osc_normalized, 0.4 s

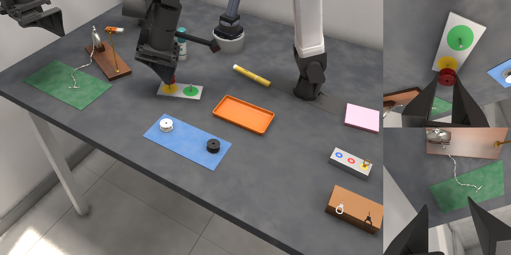R 399 -297 127, 1 2 -100, 3 100 2, 75. L 288 11 47, 15 -22 -96, 80 60 -1, 29. Camera 753 462 540, -53 -43 -73, -63 78 0

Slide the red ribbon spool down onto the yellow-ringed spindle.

[0.000, 0.000, 0.000, 0.000, 0.000, 0.000, -1.00, -0.002, -0.009, -0.022, -0.007, -0.003, -0.004, 0.30]
